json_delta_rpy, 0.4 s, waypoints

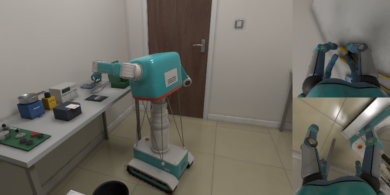R 177 -273 489, 0 0 -100, 0 100 0, 126, tips 0 -73 123, 72 0 123, 0 72 123, -72 0 123. L 726 22 781, 66 -15 -74, -66 -58 -47, 29, tips 0 22 123, 21 0 123, 0 -21 123, -21 0 123. Base. Camera -729 1184 1277, 55 -76 -36, -82 -57 -4

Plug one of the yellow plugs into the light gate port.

{"right": {"position": {"x": -0.2, "y": 0.1, "z": 0.0}, "index": {"index_x": -0.1, "index_y": 0.0, "index_z": 0.0}, "ring": {"ring_x": 0.1, "ring_y": 0.0, "ring_z": 0.0}}, "left": {"position": {"x": 0.4, "y": 0.3, "z": 0.0}, "rotation": {"roll": 0.3, "pitch": -0.3, "yaw": 1.7}, "grip": 0.24, "thumb": {"thumb_x": 0.0, "thumb_y": -0.4, "thumb_z": 0.7}, "index": {"index_x": -1.6, "index_y": 0.0, "index_z": 0.0}, "middle": {"middle_x": 0.0, "middle_y": 1.6, "middle_z": 0.0}, "ring": {"ring_x": 1.6, "ring_y": 0.0, "ring_z": 0.1}}}
